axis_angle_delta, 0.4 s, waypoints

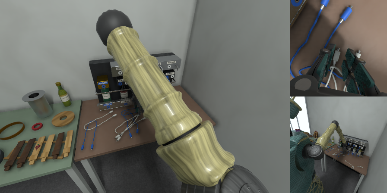R 704 -533 52, -1 -9 -100, -100 5 0, 28. Base. Head -42 37. Camera 115 -59 762, 59 -54 -60, -67 -74 0

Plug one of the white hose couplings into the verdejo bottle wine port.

position: 0.1 -0.3 -3.0; rotation: 0.37 -0.02 0.93 0.6
base: 0.0 0.0 0.0
head: 0.2 0.0
